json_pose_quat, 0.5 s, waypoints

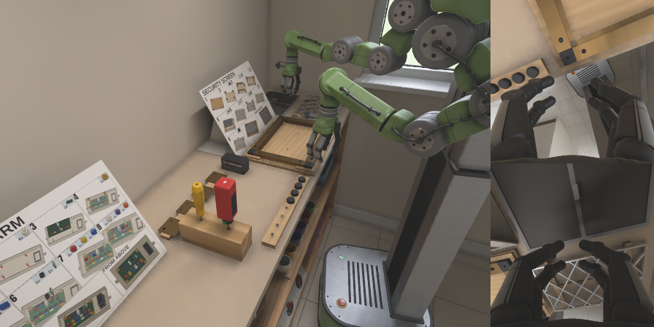R 491 -541 86, 0 0 -100, -41 -91 0, 22, tips 18 -19 146, 18 18 146, -18 19 146, -18 -19 146. L 306 28 94, 0 1 -100, -57 -82 0, 55, tips 18 35 146, 18 -35 146, -18 -35 146, -18 36 146. Base. Camera 335 974 676, 21 -80 -56, -97 -24 -3
{"right": {"position": [0.491, -0.541, 0.086], "rotation": [0.002, -0.978, 0.209, 0.001], "gripper": 0.022, "thumb": [0.018, -0.019, 0.146], "index": [0.018, 0.018, 0.146], "middle": [-0.018, 0.019, 0.146], "ring": [-0.018, -0.019, 0.146]}, "left": {"position": [0.306, 0.028, 0.094], "rotation": [0.002, -0.954, 0.299, 0.002], "gripper": 0.055, "thumb": [0.018, 0.035, 0.146], "index": [0.018, -0.035, 0.146], "middle": [-0.018, -0.035, 0.146], "ring": [-0.018, 0.036, 0.146]}, "base": [0.000, 0.000, 0.000]}

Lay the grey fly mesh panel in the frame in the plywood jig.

{"right": {"position": [0.491, -0.536, 0.089], "rotation": [0.000, -0.978, 0.206, 0.001], "thumb": [0.018, -0.019, 0.147], "index": [0.018, 0.019, 0.146]}, "left": {"position": [0.307, 0.034, 0.093], "rotation": [0.001, -0.954, 0.299, 0.002], "index": [0.018, -0.036, 0.146], "middle": [-0.018, -0.036, 0.146]}, "base": [-0.015, -0.049, 0.065]}
